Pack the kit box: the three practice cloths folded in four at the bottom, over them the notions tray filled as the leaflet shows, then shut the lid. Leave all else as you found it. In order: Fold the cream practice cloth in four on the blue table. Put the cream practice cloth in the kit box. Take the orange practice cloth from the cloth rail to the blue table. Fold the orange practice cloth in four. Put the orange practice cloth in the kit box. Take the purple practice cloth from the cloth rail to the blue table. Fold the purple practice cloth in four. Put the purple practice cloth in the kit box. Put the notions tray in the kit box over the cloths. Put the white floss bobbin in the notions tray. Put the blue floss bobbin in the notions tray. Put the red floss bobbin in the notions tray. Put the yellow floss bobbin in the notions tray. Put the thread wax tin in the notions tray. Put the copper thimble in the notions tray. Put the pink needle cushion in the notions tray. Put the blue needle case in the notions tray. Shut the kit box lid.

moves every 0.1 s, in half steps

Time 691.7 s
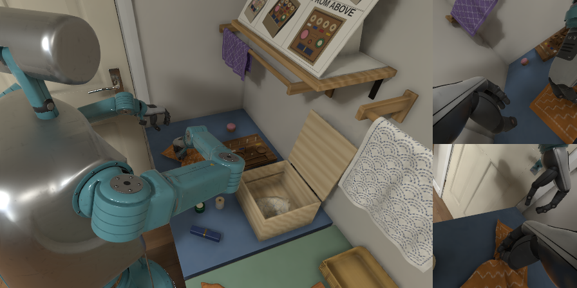C542 R466698448500600501439499579000t513548620i522555624m503557625e509628367 L444675477512598513435518426029t515475624i521431625m504431625e351650448

R502496500
R502488500
R500478500
R500474500
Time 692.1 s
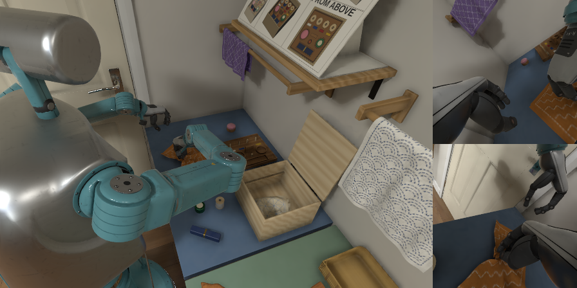C542 R467695448500600501439499579000t513548621i523555624m504557625e510627367 L444675477512598513435518426029t515475624i521431625m504431625e351650448

R500474502
R503474503
R502476502
R502482502
